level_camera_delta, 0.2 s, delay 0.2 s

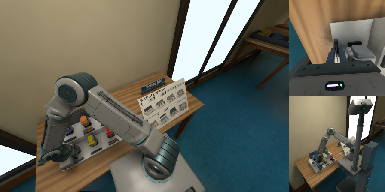R -414 736 143, 0 100 0, -50 0 87, 14. Base. Camera 788, 0 74 67, 100 0 0

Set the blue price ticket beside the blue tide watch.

R500469501 B500500500
